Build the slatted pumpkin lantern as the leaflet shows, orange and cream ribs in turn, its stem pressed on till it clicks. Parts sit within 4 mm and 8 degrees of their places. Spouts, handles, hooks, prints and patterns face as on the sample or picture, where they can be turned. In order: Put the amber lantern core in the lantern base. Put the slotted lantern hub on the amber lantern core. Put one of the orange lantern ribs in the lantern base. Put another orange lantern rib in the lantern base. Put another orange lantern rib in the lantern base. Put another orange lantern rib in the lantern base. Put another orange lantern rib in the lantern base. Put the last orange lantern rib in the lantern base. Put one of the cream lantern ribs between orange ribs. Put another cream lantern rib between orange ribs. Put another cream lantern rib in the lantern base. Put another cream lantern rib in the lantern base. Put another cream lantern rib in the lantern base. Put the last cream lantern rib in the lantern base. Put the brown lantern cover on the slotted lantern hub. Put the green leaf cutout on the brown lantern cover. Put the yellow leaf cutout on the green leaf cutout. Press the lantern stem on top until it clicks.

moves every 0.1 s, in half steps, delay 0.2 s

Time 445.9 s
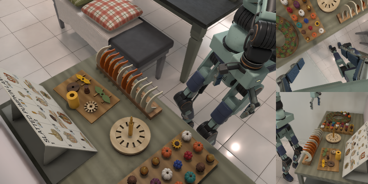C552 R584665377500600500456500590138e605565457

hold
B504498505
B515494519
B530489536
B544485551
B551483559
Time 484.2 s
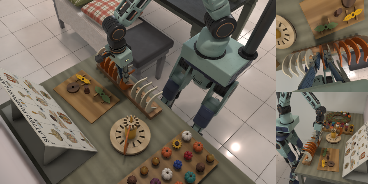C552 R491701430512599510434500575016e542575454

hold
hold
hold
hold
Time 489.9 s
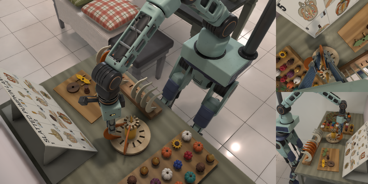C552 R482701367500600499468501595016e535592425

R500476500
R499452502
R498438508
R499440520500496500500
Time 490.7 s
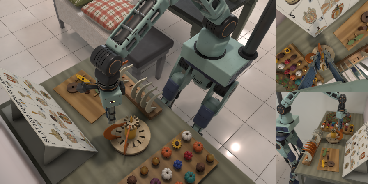C552 R482687372500600499465501594016e539584431

R504492604503486499500
R503494606503484499500
R504496604501484498500
R504498604500484500500
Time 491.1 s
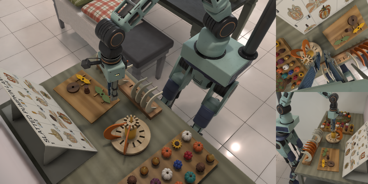C552 R482683395499600499456501590016e545575444

R503500606502486501500
R504500604503486499500
R504506604503484499500
R504512604500484500500
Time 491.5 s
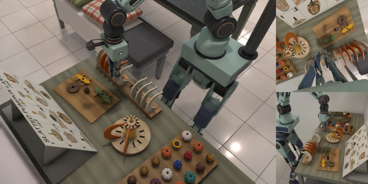C552 R483682418499600499445500584016e551570455

R504522593500488500500
R503532577502490501500
R501534545503494499500
R501528516
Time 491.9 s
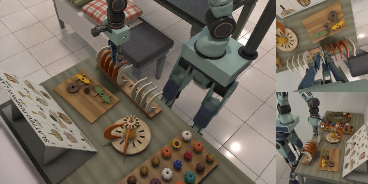C552 R483685440499600499436501577016e554567462

R498518504
R500510500
R500504500
hold
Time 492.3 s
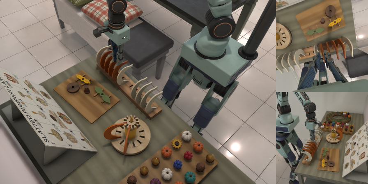C552 R483691446500600500434500575016e552568463

hold
R500514500500498500500e492504507
R501530498
R500540500
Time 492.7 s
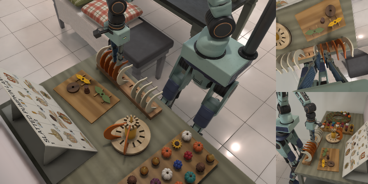C552 R483691446500600500434500575016e552569463

R500538500
R502530501
R500520500
R500508500
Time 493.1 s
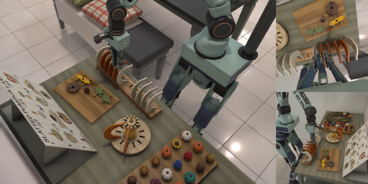C552 R483699446500600500434500575016e547571464

R500502500
R500500500499500502484
hold
hold
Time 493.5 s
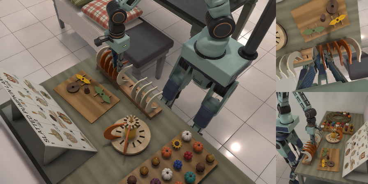C552 R483701446500600500434500575016e546572463

hold
hold
hold
hold
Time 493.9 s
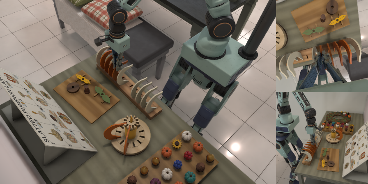C552 R483701446499600500434500575004e546572464

hold
R500476500
R500448500
R501418498500502500500
R502400496501504498500
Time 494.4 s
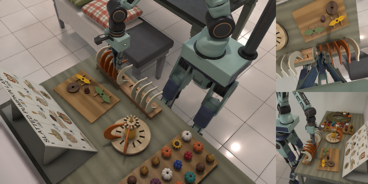C552 R483698446499600500434500575004e547571464

R504392491501512498500
R505396485500518500500
R508412479500526500500
R509438476501534498500
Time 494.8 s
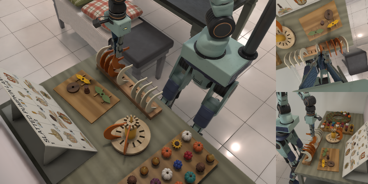C552 R484676444499600500438499579004e559566464

R509466471499538497500
R509486471498538499500
R511500472500538500500
R511506472500538500500
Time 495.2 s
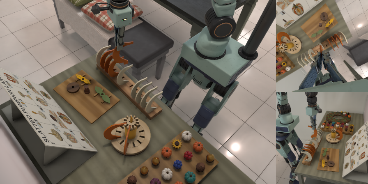C552 R486664439499600500461500592004e565564463

R509508471500538500500
R511508472498538499500
R511508472498538499500
R512508470500538500500
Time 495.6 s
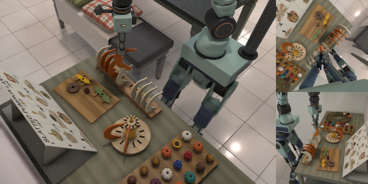C552 R489665432499600500489500599004e566564461

R511508472500538500500
R511508472500538500500
R511508472498538499500
R509508471498538499500
